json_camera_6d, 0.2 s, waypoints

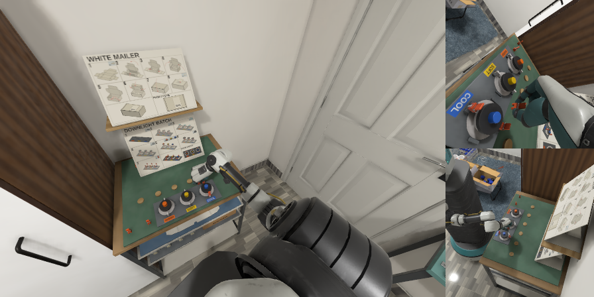R -127 177 786, -21 51 83, -89 26 -38, 0, tips 15 37 124, 17 58 125, 7 45 63, -10 42 56, -22 41 51. Base. Head -43 42. Camera 753, 0 -74 -67
{"arm": {"position": [-0.127, 0.177, 0.786], "rotation": [0.414, 0.817, -0.402, -0.886, 0.260, -0.384], "gripper": 0.000, "thumb": [0.015, 0.037, 0.124], "index": [0.017, 0.058, 0.125], "middle": [0.007, 0.045, 0.063], "ring": [-0.010, 0.042, 0.056], "little": [-0.022, 0.041, 0.051]}, "base": [0.000, 0.000, 0.000], "head": [-0.749, 0.732]}

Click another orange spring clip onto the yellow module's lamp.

{"arm": {"position": [-0.180, 0.193, 0.783], "rotation": [0.429, 0.811, -0.397, -0.878, 0.271, -0.395], "gripper": 0.000, "thumb": [0.019, 0.063, 0.113], "index": [0.021, 0.032, 0.113], "middle": [0.007, 0.045, 0.063], "ring": [-0.011, 0.042, 0.056], "little": [-0.021, 0.041, 0.051]}, "base": [0.000, 0.000, 0.000], "head": [-0.748, 0.732]}
